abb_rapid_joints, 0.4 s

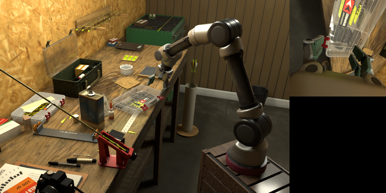R joints 73 22 103 6 33 -103, 392 -683 90, 16 -34 -93, 40 -83 37, 84. Camera 1215 691 852, -43 -78 -46, -88 47 2
MoveAbsJ [72.6,21.8,103.2,5.9,33.3,-102.8], vmax, fine, tool0;
g_MoveTo 84.2;

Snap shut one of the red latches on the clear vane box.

MoveAbsJ [72.7,22.2,103.5,6.0,32.6,-102.9], vmax, fine, tool0;
